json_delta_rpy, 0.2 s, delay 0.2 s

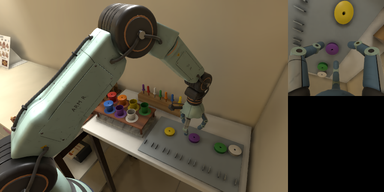R 520 -141 73, 0 0 -100, 99 11 0, 67, tips 0 -41 146, 36 21 146, -36 21 146. Base. Camera 11 -340 644, 59 55 -60, 65 -76 -5

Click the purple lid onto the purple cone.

{"arm": {"position": {"x": 0.2, "y": -1.6, "z": -0.9}, "grip": 0.48}}
